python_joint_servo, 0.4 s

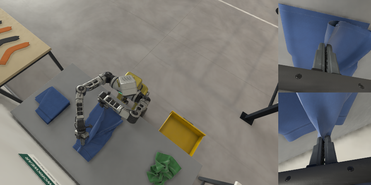R joints 109 14 -101 63 95 -52 48, 657 -2 893, 58 36 -73, -17 93 33, 4. L joints 129 8 -88 99 124 -93 87, 305 -38 932, 9 3 -100, 8 100 4, 2. Torso joints 180. Base. Camera 540 399 2217, -38 -19 -91, -56 83 6
right.servo_j([1.898, 0.251, -1.760, 1.106, 1.663, -0.899, 0.846])
right.gripper.move(0.004)
left.servo_j([2.251, 0.139, -1.532, 1.724, 2.169, -1.625, 1.523])
left.gripper.move(0.002)
torso.move(0.180)
base.move(0.000, 0.000, 0.000)

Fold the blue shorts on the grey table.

right.servo_j([1.868, 0.313, -1.785, 1.159, 1.674, -0.849, 0.830])
right.gripper.move(0.000)
left.servo_j([2.183, 0.007, -1.581, 1.656, 2.138, -1.576, 1.548])
left.gripper.move(0.003)
base.move(0.000, 0.000, 0.001)
